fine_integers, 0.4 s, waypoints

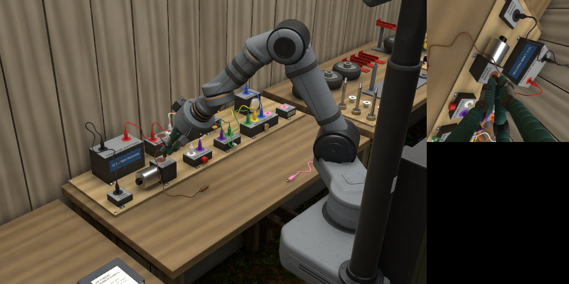R 652 81 138, 60 11 -79, 16 95 26, 9. Base. Camera -398 932 937, 61 -61 -50, -70 -71 1
65167,8139,13758,3182,24795,2659,897,0,0,0

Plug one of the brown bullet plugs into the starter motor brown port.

68285,7028,12958,3312,24578,2836,0,7,-29,0
